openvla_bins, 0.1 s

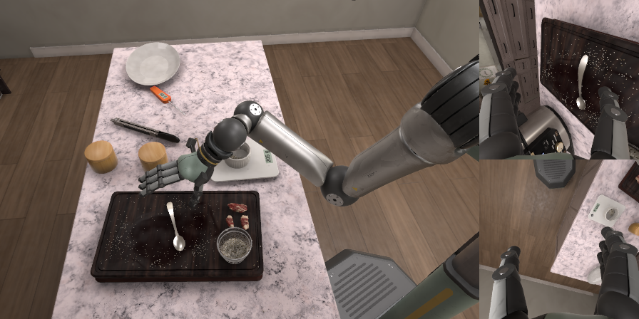R 322 -436 824, 0 64 77, -85 41 -35, 126, tips 0 -75 145, 23 74 147, 0 74 147, -23 74 147. L -179 89 861, -67 62 40, 70 37 61, 126, tips 0 76 145, 23 -74 147, 0 -74 147, -23 -74 147. Camera 869, 1 -64 -77

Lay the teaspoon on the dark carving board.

done
